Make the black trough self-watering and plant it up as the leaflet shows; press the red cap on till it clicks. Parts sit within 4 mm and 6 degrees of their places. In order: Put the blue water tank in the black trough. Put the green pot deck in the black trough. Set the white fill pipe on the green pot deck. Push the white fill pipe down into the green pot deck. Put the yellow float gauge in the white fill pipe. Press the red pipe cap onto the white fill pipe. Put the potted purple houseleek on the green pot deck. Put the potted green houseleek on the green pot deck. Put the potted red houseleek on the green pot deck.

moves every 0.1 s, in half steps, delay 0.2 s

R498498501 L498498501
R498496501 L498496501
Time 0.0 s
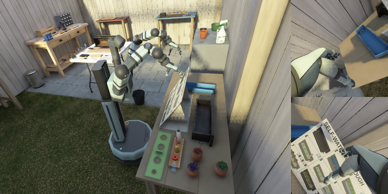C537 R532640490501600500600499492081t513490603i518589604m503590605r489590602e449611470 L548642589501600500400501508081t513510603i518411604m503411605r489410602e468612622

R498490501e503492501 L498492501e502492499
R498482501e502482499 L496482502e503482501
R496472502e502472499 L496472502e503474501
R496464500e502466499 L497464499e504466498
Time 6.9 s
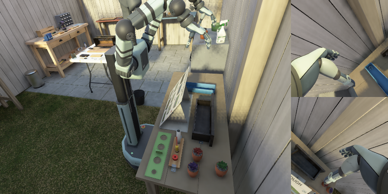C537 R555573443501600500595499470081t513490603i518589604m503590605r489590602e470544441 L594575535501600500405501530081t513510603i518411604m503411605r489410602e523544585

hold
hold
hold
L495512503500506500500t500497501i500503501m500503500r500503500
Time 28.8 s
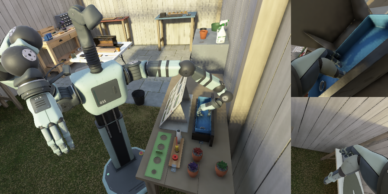C537 R439572316500600499554499416081t513490603i518589604m503590605r489590602e373544369 L575692442498600505596503474035t508486606i517422607m504454606r490429603e543606447

L494522503498498500500
L494522503
L494522503500500500500
L494516501
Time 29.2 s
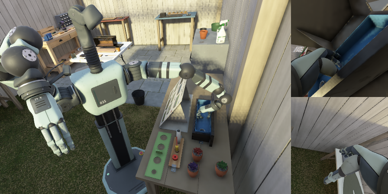C537 R440572316500600499554499416081t513490603i518589604m503590605r489590602e373544369 L575697442498600503597503474035t507486606i517422607m504454606r490429603e543609448

L496510501
L496504501
hold
L496502501
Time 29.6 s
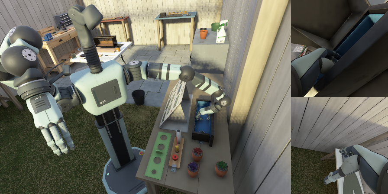C537 R439572316500600499554499416081t513490603i518589604m503590605r489590602e372544369 L575700442498600503597503474036t507486606i517422607m504454606r490429603e543614448

hold
hold
hold
L496500502t505517498i501495498m500489500r499500499
Lt505511499i501499499m500485500r499504499
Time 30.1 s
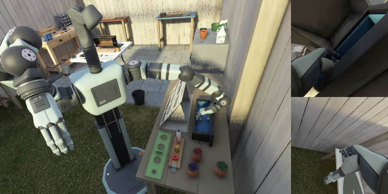C537 R439572316500600499554499416081t513490603i518589604m503590605r489590602e373544369 L575700442499600503597502474035t507486606i517422607m504454606r490429603e543614448

Lt505507499i501502499r499504499
Lt504503499i501503499r500505500
Lt503500499i500505499r500505500
L498500502t502498499i500507499
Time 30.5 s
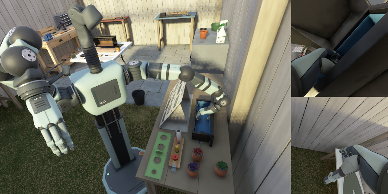C537 R439572316500600499554499416081t513490603i518589604m503590605r489590602e373544369 L575700442498600503596503474040t510487605i517426606m504442605r489433602e543614448

Lt501498500i500509500
Lt502493499i500503500m500500499r500501500
Lt503479494i500509498m500505498
Lt504471489i499514496m500508497
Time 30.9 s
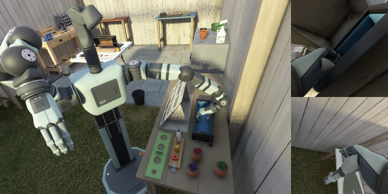C537 R439572316500600499554499416081t513490603i518589604m503590605r489590602e373544369 L575700442498600503596503474032t512482604i518434605m504441605r489438602e543614448

L496498501t500508501i500502500m500497501
Lt498518505
hold
hold
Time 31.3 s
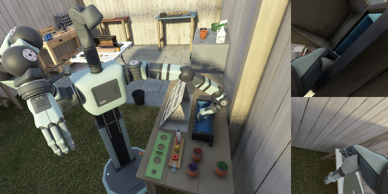C537 R440572316500600499554499416081t513490603i518589604m503590605r489590602e373544369 L575701443498600503597503474004t515462599i517445603m504445603r489439602e543614448

L496494501t500504500
L494480501t500503500
L494464501t500503500e502472500
L492442501e500454500
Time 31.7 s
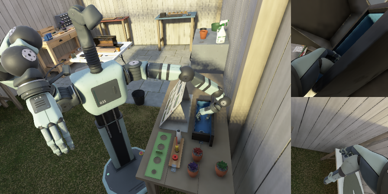C537 R439572316500600499554499416081t513490603i518589604m503590605r489590602e373544369 L575700443498600503597503474029t512481604i518440605m504440605r489439602e543612448

L488424500
L481412494500498500500t500500501
L476412485500494500500t500499500
L467428462500484500500
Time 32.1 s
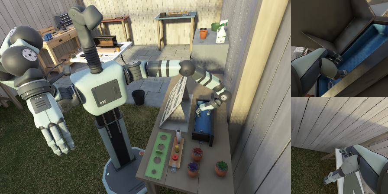C537 R440572316500600499554499416081t513490603i518589604m503590605r489590602e373544369 L574689442498600503597503474031t512483604i518439605m504439605r489439602e543603448

L456446439500474500500
L450462426500468500500
L450474422500464500500
L448480422500464500500
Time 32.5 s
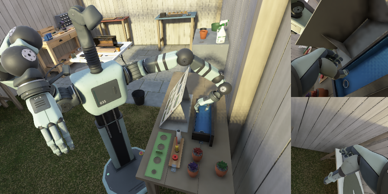C537 R439572316500600499554499416081t513490603i518589604m503590605r489590602e373544369 L566672432498600502599502489030t512482604i518439605m504439605r489439602e539584446

L448482422500464500500
L448480422498464500500
L450480424498466500500
L450480422498466500500
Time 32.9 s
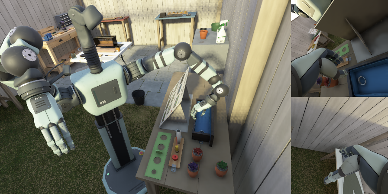C537 R440572316500600499554499416081t513490603i518589604m503590605r489590602e373544369 L557669417498600502599502513030t512482604i518439605m504439605r489439602e536579446

L450482424498466500500
L446482426500466500500
L443484431500464498500
L440486439498464498500e488476500
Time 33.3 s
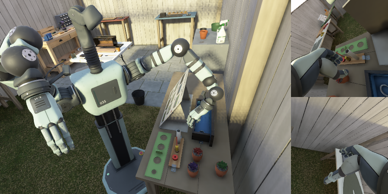C537 R439572316500600499554499416081t513490603i518589604m503590605r489590602e373544369 L545664397497600500591503541030t512482604i518439605m504439605r489439602e533572444

L435490446498464500500
L428494457498466500500
L425498463498466500500
L420502472500464500500
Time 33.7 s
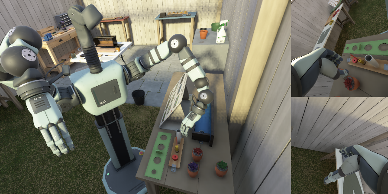C537 R439572316500600499554499416081t513490603i518589604m503590605r489590602e372544369 L533662385497600499579502562030t512482604i518439605m504439605r489439602e530568444

L415506481500464500500
L412510489498466500500
L410514493498466500500
L413530501500466500500
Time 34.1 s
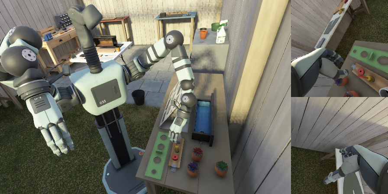C537 R439572316500600499554499416081t513490603i518589604m503590605r489590602e373544369 L516663379497600499559503580030t512482604i518439605m504439605r489439602e526562442

L424548508500468500500
L447568515498476500500
L471580522498486500500
L491580525
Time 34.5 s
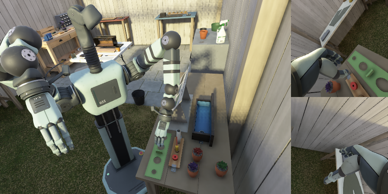C537 R439572316500600499554499416081t513490603i518589604m503590605r489590602e373544369 L497670379498600498537503593030t512482604i518439605m504439605r489439602e522562435

L503574526
L507554521
L504538516
L499518508
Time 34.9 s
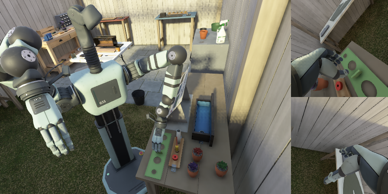C537 R439572316500600499554499416081t513490603i518589604m503590605r489590602e373544369 L494689384498600497531503595030t512482604i518439605m504439605r489439602e529580427

L498504502
hold
hold
hold
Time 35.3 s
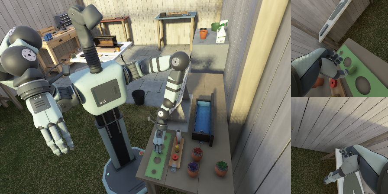C537 R439572316500600499554499416081t513490603i518589604m503590605r489590602e372544369 L495692385498600497531504595030t512482604i518439605m504439605r489439602e530583427

hold
hold
hold
L500498502
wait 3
L502512502
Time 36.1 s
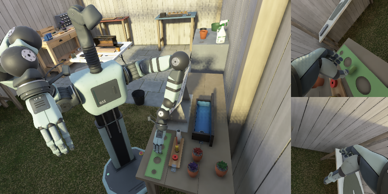C537 R439572316500600499554499416081t513490603i518589604m503590605r489590602e373544369 L495692385498600497532504595030t512482604i518439605m504439605r489439602e531583427

L506526501500498498500
L506538501
L502542502
L500536502
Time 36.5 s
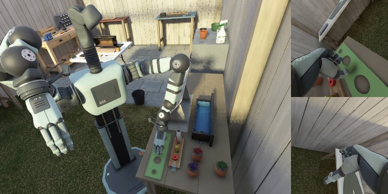C537 R439572316500600499554499416081t513490603i518589604m503590605r489590602e373544369 L496697385499600497531503595030t512482604i518439605m504439605r489439602e531588425

L498528502
L498514502
hold
hold
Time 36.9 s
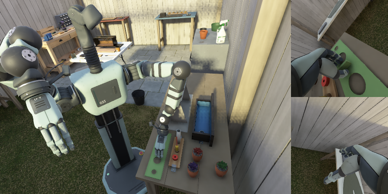C537 R439572316500600499554499416081t513490603i518589604m503590605r489590602e373544369 L496704385499600497531503595030t512482604i518439605m504439605r489439602e532594424

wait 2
Lt500497500i500502500m500503500r500504500
Lt500496500i500504500m500505500r500505500
Lt500496500m500505500r500506500
Lt500496500i500504500m500505500r500506500
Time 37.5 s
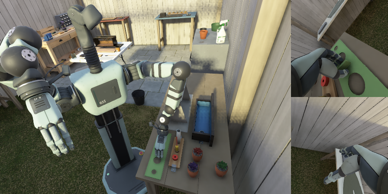C537 R439572316500600499554499416081t513490603i518589604m503590605r489590602e373544369 L496704385499600497531503595026t512480604i518441605m504442605r489442602e532594424

Lt500496500i500504500m500505500r500506500
Lt500496500i500504500m500505500r500506500
Lt500497500i500504500m500505500r500506500
Lt500496500i500504500m500505500r500506500
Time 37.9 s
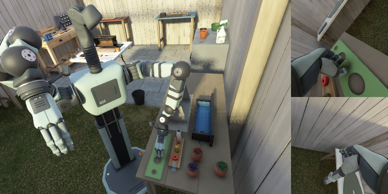C537 R439572316500600499554499416081t513490603i518589604m503590605r489590602e373544369 L496704385499600497531503595016t513475604i518446605m504448605r489449602e532594424

Lt500496500i500504500m500505500r500506500
Lt500496500i500504500m500505500r500505500
Lt500496500i500504500m500505500
Lt500501500i500505500m500502500
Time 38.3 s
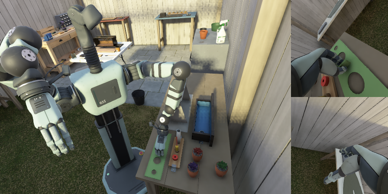C537 R439572316500600499554499416081t513490603i518589604m503590605r489590602e373544369 L496704385499600497531503595007t513472604i518450605m504453606r489455603e532594424

Lt500501500i500505500m500500499
Li500505500
Lt500492498i500501499m500503499r500503500
Lt501486496i500504497m500505498
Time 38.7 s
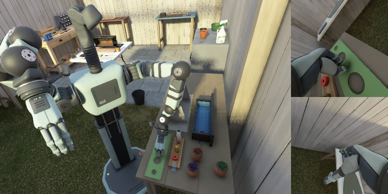C537 R439572316500600499554499416081t513490603i518589604m503590605r489590602e373544369 L496704385499600497531503595005t513472605i518455606m504455606r489458603e532594424

Lt502483495i499506496m500506498
Lt502485495
L498490500t501486495i499508496m501507497r500501499
L498474500
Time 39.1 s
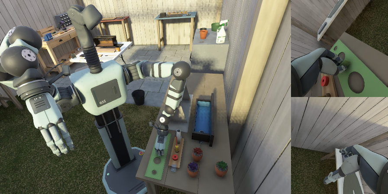C537 R439572316500600499554499416081t513490603i518589604m503590605r489590602e373544369 L496704385499600497531503595001t513469604i517455605m503455606r489460603e532594424

L496452497
L491432491
L488416485
L486404482e469410524
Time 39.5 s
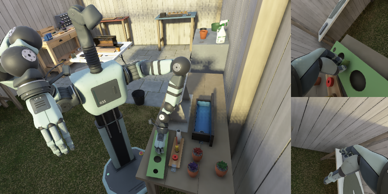C537 R439572316500600499554499416081t513490603i518589604m503590605r489590602e372544369 L496694384499600497531503595001t513469604i517455605m504456606r489461602e530585425

L489398481e464408533
L498398482e458410538
L520406483e464424549
L551422485500498500500
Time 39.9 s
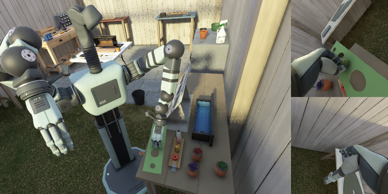C537 R439572316500600499554499416081t513490603i518589604m503590605r489590602e373544369 L494672379499600497531504595001t513469604i517455605m504456606r489461602e522564432

L579442490
L594466496500498500500
L601482499
L603488499498498500500
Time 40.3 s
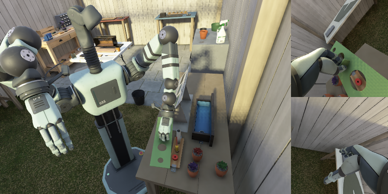C537 R439572316500600499554499416081t513490603i518589604m503590605r489590602e373544369 L509660377499600497529503596001t513469604i517455605m504456606r489461602e521557444

L601492505
L599496515500498498500
L594500528500496498500
L590504545
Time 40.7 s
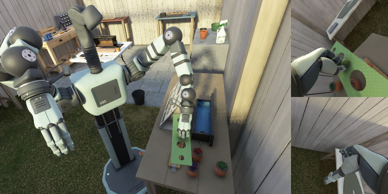C537 R439572316500600499554499416081t513490603i518589604m503590605r489590602e373544369 L532658378499600496528504596001t513469604i517455605m504456606r489461602e527561450

L580510560
L568516574
L555520584
L544522589t499487495i500508497m500507496
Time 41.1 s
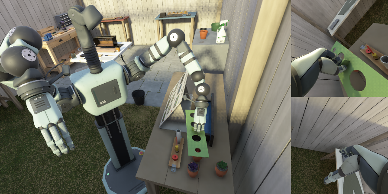C537 R439572316500600499554499416081t513490603i518589604m503590605r489590602e373544369 L550661390499600496527504596001t513469604i517455605m504456606r489461602e532566459

L536524590
L534526592
L534526592
L534526592
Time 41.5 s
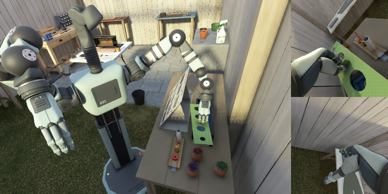C537 R439572316500600499554499416081t513490603i518589604m503590605r489590602e373544369 L560667410499600496527504596001t513469604i518455605m504456605r489461602e534570469

L529528587
L527532581
L521536572
L518538564
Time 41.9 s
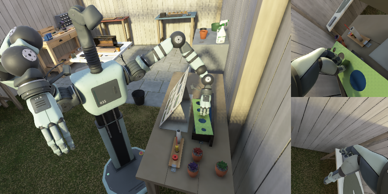C537 R440572316500600499554499416081t513490603i518589604m503590605r489590602e373544369 L567673427499600496527504596001t513469604i518455605m504456605r489461602e535574476

L515534553
L509524539
L503514526
hold
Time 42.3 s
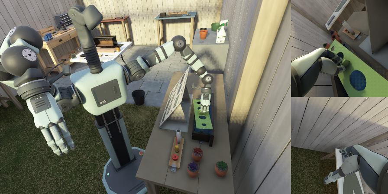C537 R440572316500600499554499416081t513490603i518589604m503590605r489590602e373544369 L571681441499600496527504596001t513470604i518455605m504456605r489461602e538582482

hold
hold
L498498500
hold
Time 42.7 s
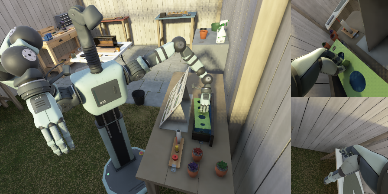C537 R439572316500600499554499416081t513490603i518589604m503590605r489590602e373544369 L572682442499600496527504596001t513470604i518455605m504456605r489461602e538583482

L500500500504502498500
L502502498506506497500e503502494
L503504496508510497500
L504506498509510495500
L504504498509508495500
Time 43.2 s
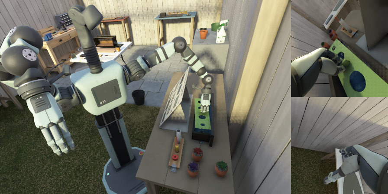C537 R440572316500600499554499416081t513490603i518589604m503590605r489590602e373544369 L572683442500600499530501596001t513470604i518455605m504456605r489461602e538584481

L499502496508506497500
L498500498
L498498500500502500500
hold
